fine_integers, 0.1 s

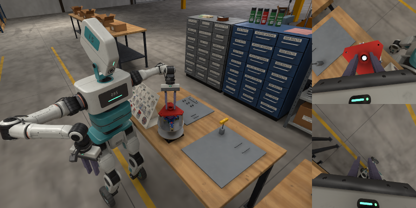R 400 -328 1028, 0 0 -100, -86 -50 0, 30. L 325 318 1038, 30 -31 -90, -72 -69 0, 45. Base. Camera 1042 -475 1789, -61 56 -56, 70 72 -5
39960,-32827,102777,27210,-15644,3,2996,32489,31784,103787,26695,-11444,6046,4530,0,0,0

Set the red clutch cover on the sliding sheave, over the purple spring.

39940,-32846,102778,27213,-15645,6,2996,32502,31773,103016,26687,-11452,6053,3221,-26,-3,-5
